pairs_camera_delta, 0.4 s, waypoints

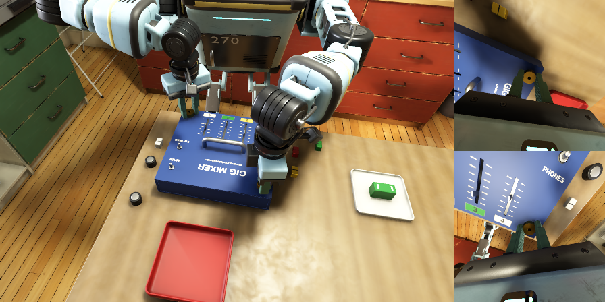R -102 -110 767, -2 64 76, -88 35 -32, 23. L 81 71 615, -2 65 76, 1 76 -65, 23. Base. Camera 1420, 2 -65 -76

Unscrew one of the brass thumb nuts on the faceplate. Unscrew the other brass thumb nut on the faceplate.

R: position x=+0 y=+0 z=+0 rotation rx=+0.3 ry=-32.7 rz=-39.6 grip=-23 | L: position x=-1 y=+1 z=+1 rotation rx=+1.0 ry=-33.5 rz=-39.6 grip=-23 | base forward=+0 left=+0 turn_left=+0.0
